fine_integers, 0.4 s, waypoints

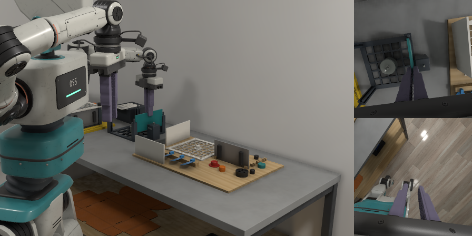R 330 -174 1190, 0 0 -100, 0 -100 0, 26. L 187 672 963, 0 0 -100, 86 -51 0, 4. Base. Camera 761 -1283 1521, -21 94 -27, 97 23 2
32979,-17443,118992,31405,-19,5,2588,18673,67224,96349,27304,15487,-38,389,0,0,0

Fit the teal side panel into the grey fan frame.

32975,-17436,118930,31406,-21,3,2588,18650,67242,93265,27322,15485,14,33,-27,0,1
